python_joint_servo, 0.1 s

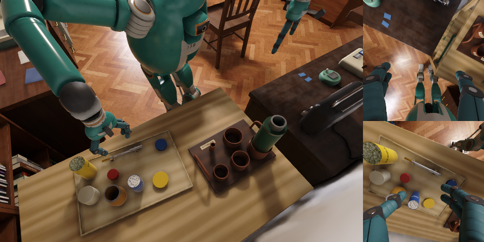R joints 74 135 -86 110 115 -66 -101, 233 -593 188, 1 1 -100, 2 100 1, 70, tips 0 -44 145, 12 43 147, -12 43 147. L joints 110 48 -68 89 -77 100 -23, 490 81 292, 0 -1 -100, 0 -100 1, 126, tips 0 75 145, 12 -74 147, -12 -74 147. Torso joints 458. Base. Camera 588 -661 742, -35 41 -84, 79 61 -3
right.servo_j([1.290, 2.358, -1.502, 1.926, 2.003, -1.145, -1.763])
right.gripper.move(0.070)
right.move_thumb(0.000, -0.044, 0.145)
right.move_index(0.012, 0.043, 0.147)
right.move_middle(-0.012, 0.043, 0.147)
left.servo_j([1.916, 0.842, -1.179, 1.556, -1.352, 1.744, -0.403])
left.gripper.move(0.126)
left.move_thumb(0.000, 0.075, 0.145)
left.move_index(0.012, -0.074, 0.147)
left.move_middle(-0.012, -0.074, 0.147)
torso.move(0.458)
base.move(0.000, 0.000, 0.000)

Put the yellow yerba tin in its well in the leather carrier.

right.servo_j([1.294, 2.377, -1.633, 1.797, 2.045, -1.107, -2.009])
right.move_index(0.012, 0.044, 0.147)
left.servo_j([1.916, 0.841, -1.180, 1.555, -1.352, 1.744, -0.403])
